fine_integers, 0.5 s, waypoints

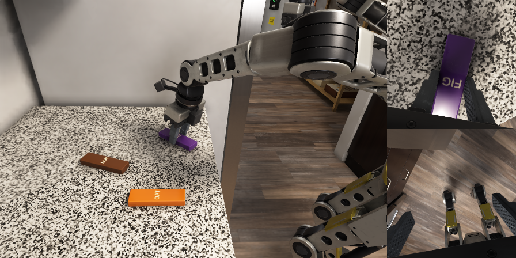R 402 37 241, 0 0 -100, 0 -100 0, 110. L 507 450 21, 26 2 -97, 8 -100 0, 35. Camera 78 877 416, 56 -64 -52, -74 -67 3
40168,3699,24071,-31406,0,1,11000,50653,45020,2079,-31016,-1274,-4069,3506

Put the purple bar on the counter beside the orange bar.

40158,3687,24080,-31405,0,-2,11000,50671,45015,6114,-31012,-1289,-4039,21
